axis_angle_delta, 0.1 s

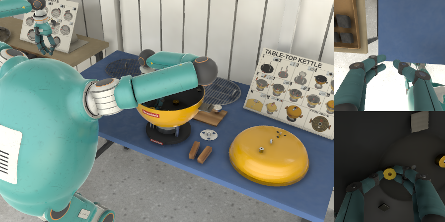R 370 -209 121, 1 -4 -100, 78 -62 3, 20, tips 0 -20 145, 12 17 146, -12 17 147. L 370 368 251, 0 -1 -100, 2 -100 1, 14, tips 0 16 145, 12 -15 146, -12 -15 146. Base. Camera -687 -913 987, 71 42 -57, 51 -86 -1

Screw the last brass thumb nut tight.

right position: 0.0 0.1 0.0; rotation: 0.01 -0.06 -1.00 26.8; gripper: 0.5; thumb: 0.0 1.4 -0.5; index: 0.0 -1.0 -0.3; middle: 0.0 -1.2 -0.4
left position: 0.0 0.0 0.0; rotation: -0.11 -0.82 0.57 0.1; gripper: 1.5; thumb: 0.0 0.0 0.0; index: 0.0 0.0 0.0; middle: 0.0 0.0 0.0
base: 0.0 0.0 0.0
